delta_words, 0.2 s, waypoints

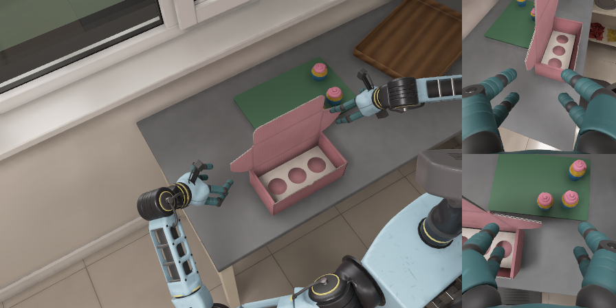R 288 1032 768, -34 82 46, 81 1 58, 100, tips 19 -58 131, 19 58 131, -19 58 131, -19 -58 131. L -103 1009 525, 53 62 57, 73 0 -68, 55, tips 19 36 131, 19 -36 131, -19 -36 131, -19 36 131. Base. Camera 2031, -5 86 51, 100 6 0

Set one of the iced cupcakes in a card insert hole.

R right 34 down 1 away 54 tipaway 1 ccw 1 open 1t500500500i500500500m500500500r500500500 L right 0 tipaway 0t500500500i500500500m500500500r500501500 B500500500
